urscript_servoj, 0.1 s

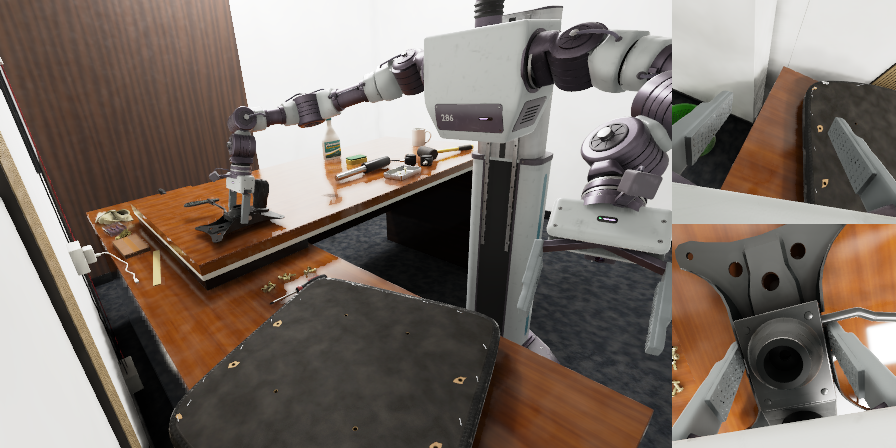R joints 55 63 -48 63 -75 -15 -101, 537 -552 40, 27 0 -96, 0 -100 -1, 81. L joints 47 76 -51 120 -47 -47 -61, 569 417 172, 78 16 -60, 20 -98 0, 104. Torso joints 669. Camera 955 507 440, -56 -73 -39, -77 64 -10
servoj([0.9591, 1.1071, -0.8365, 1.0977, -1.3138, -0.2666, -1.7552]) # right
rq_move(57) # right
servoj([0.8211, 1.3250, -0.8887, 2.0974, -0.8203, -0.8147, -1.0597]) # left
rq_move(0) # left
set_torso([0.669])

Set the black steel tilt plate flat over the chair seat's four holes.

servoj([1.0202, 1.1275, -0.8550, 1.1884, -1.3858, -0.2772, -1.6619]) # right
rq_move(80) # right
servoj([0.8168, 1.3284, -0.8894, 2.0982, -0.8125, -0.8134, -1.0633]) # left
